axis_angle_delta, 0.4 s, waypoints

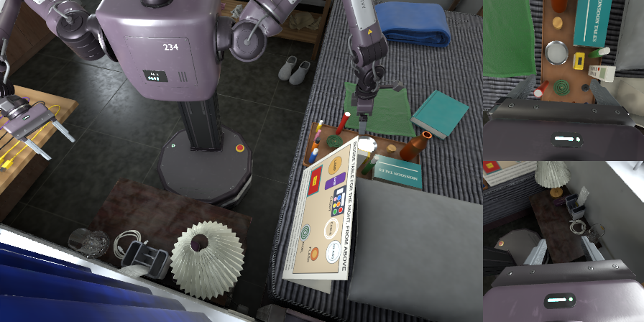R 308 -319 357, 40 58 -71, 82 -57 1, 70. L 67 658 249, 7 28 -96, 97 -26 0, 110. Base. Camera 700 253 973, -51 -4 -86, -5 100 -1

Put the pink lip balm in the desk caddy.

right position: -0.2 -0.9 -0.3; rotation: 0.96 -0.26 -0.07 0.4
left position: -0.2 -0.8 0.7; rotation: 0.27 0.89 0.37 0.3
base: -1.4 -5.0 0.5
